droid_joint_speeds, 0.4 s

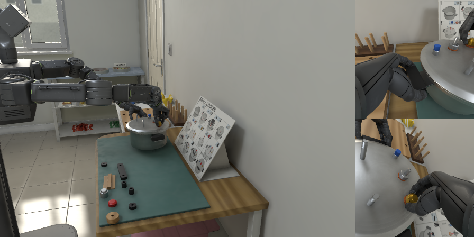R joints 91 32 -104 69 100 -42 -9, 659 -136 133, -1 -2 -100, 74 67 -2, 18, tips 14 23 104, 20 54 105, 5 54 105, -8 34 52, -17 33 47. L joints 89 35 -117 89 44 -16 108, 611 53 91, 0 -64 -77, -100 -1 1, 61, tips 13 -11 104, 18 -84 105, 4 -84 105, -11 -78 102, -23 -79 90. Torso joints 712. Base. Camera 184 -1386 624, 40 86 -33, 91 -42 0

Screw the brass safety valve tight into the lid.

[0.30, -0.37, -0.47, 0.23, -1.07, -0.73, 3.01, 0.96, 0.000, 0.000, 0.000, 0.000, 0.000, 0.000, 0.000, 0.000, 0.000, 0.000, 0.000, -0.006, -0.002, 0.001, -0.005, 0.00, 0.00, 0.00, 0.00, 0.00, 0.00, 0.00, 0.43, 0.001, -0.010, -0.001, -0.002, 0.009, 0.001, 0.000, 0.003, -0.001, 0.002, 0.003, 0.000, 0.000, 0.000, 0.000, 0.000, 0.000, 0.000, 0.000]
